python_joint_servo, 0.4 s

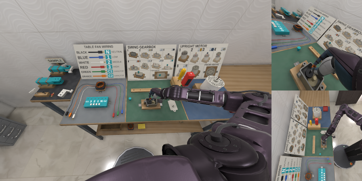R joints 39 77 -70 122 34 -32 64, 423 -224 920, 5 27 -96, 99 14 9, 2, tips 13 29 105, 13 49 106, 5 37 57, -8 35 50, -18 34 45. Torso joints 736. Base. Head -17 52. Camera 122 -25 1450, 59 -18 -79, -29 -96 0
arm.servo_j([0.682, 1.341, -1.228, 2.127, 0.592, -0.561, 1.116])
arm.gripper.move(0.002)
arm.move_thumb(0.013, 0.029, 0.105)
arm.move_index(0.013, 0.049, 0.106)
arm.move_middle(0.005, 0.037, 0.057)
arm.move_ring(-0.008, 0.035, 0.050)
arm.move_little(-0.018, 0.034, 0.045)
torso.move(0.736)
base.move(0.000, 0.000, 0.000)
head.move(-0.297, 0.909)

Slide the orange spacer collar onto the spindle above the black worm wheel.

arm.servo_j([0.658, 1.324, -1.229, 2.103, 0.558, -0.545, 1.130])
arm.gripper.move(0.000)
arm.move_thumb(0.013, 0.036, 0.103)
arm.move_index(0.014, 0.042, 0.104)
arm.move_little(-0.018, 0.034, 0.046)
